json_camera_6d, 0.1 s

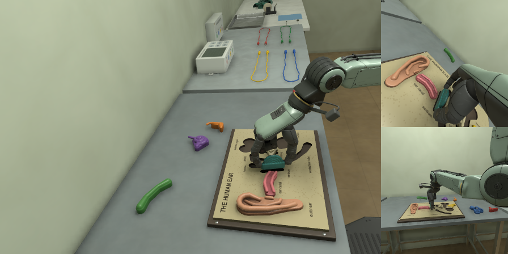R 229 93 822, 12 86 50, -99 10 8, 40, tips 19 16 149, 20 96 150, 8 54 76, -13 52 68. Camera 583, -14 -85 -50
{"arm": {"position": [0.229, 0.093, 0.822], "rotation": [-0.019, 0.509, -0.861, -0.992, 0.098, 0.079], "gripper": 0.040, "thumb": [0.019, 0.016, 0.149], "index": [0.020, 0.096, 0.150], "middle": [0.008, 0.054, 0.076], "ring": [-0.013, 0.052, 0.068]}}

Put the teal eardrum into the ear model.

{"arm": {"position": [0.228, 0.094, 0.822], "rotation": [-0.019, 0.506, -0.862, -0.992, 0.097, 0.079], "gripper": 0.025, "thumb": [0.020, 0.024, 0.148], "index": [0.020, 0.089, 0.149], "middle": [0.008, 0.053, 0.076], "ring": [-0.013, 0.052, 0.068]}}
